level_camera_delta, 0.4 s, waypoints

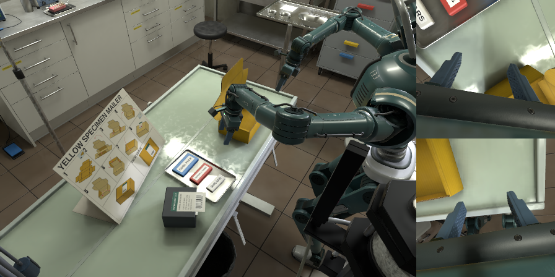R 345 782 1112, -23 97 -2, 49 14 86, 66. L 62 794 793, -20 98 -2, -19 -2 98, 74. Base. Camera 909, 0 72 70, 100 0 0

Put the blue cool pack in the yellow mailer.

R501501500499500499500 L424523464499444497500 B500500500
